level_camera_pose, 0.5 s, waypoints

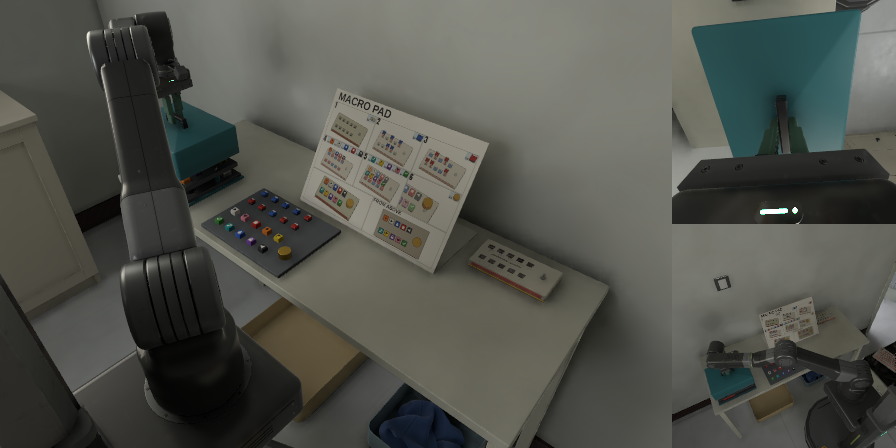R -426 575 1181, 0 100 0, -66 0 -75, 14. Base. Camera 759, -1 62 78, 100 1 0
R394644545500600500434500425014 B500500500

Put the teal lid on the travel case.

R394653545500600500434500425000
